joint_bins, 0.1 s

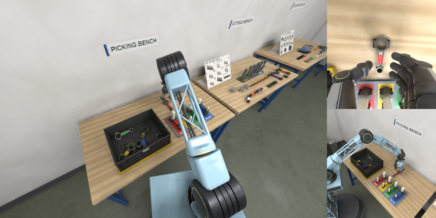R joints -13 56 -19 77 17 50 59, 870 18 870, 1 -4 -100, 37 -93 4, 47, tips 0 -36 176, 30 35 178, 0 34 178, -30 34 178. Torso joints 519. Base. Camera 18 192 1670, 67 -10 -73, -15 -99 0

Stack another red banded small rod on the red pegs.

129 130 129 129 129 124 128 62 128 128 128 128 128 128 128 128 128 128 128 128 128 128 128 128
